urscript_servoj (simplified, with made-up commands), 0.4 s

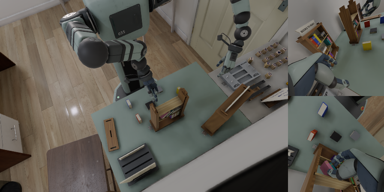R joints 111 1 59 126 64 32 -127, 429 -32 162, 92 -13 -38, -31 37 -88, 18, tips 13 24 105, 20 55 105, 5 55 105, -8 34 55. L joints 137 53 -12 99 -17 -30 -69, 437 360 140, -17 -25 -95, -82 57 -1, 38, tips 13 -5 105, 13 -73 106, 6 -36 62, -8 -34 56. Torso joints 778. Base. Camera 748 -182 891, -44 14 -89, 46 88 -9
right: servoj([1.9429, 0.0168, 1.0231, 2.2005, 1.1185, 0.5538, -2.2243])
right: rq_move(198)
right: set_thumb([0.013, 0.024, 0.105])
right: set_index([0.020, 0.055, 0.105])
right: set_middle([0.005, 0.055, 0.105])
right: set_ring([-0.008, 0.034, 0.055])
left: servoj([2.3865, 0.9277, -0.2144, 1.7200, -0.2894, -0.5182, -1.2023])
left: rq_move(136)
left: set_thumb([0.013, -0.005, 0.105])
left: set_index([0.013, -0.073, 0.106])
left: set_middle([0.006, -0.036, 0.062])
left: set_ring([-0.008, -0.034, 0.056])
set_torso([0.778])
set_base([0.000, 0.000, 0.0000])

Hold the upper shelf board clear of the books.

right: servoj([1.9451, -0.2566, 0.9949, 2.0753, 1.1827, 0.6076, -2.5042])
right: rq_move(197)
right: set_ring([-0.008, 0.034, 0.056])
left: servoj([2.3817, 0.9268, -0.2153, 1.6918, -0.2919, -0.5479, -1.2034])
set_base([0.000, 0.000, 0.0003])
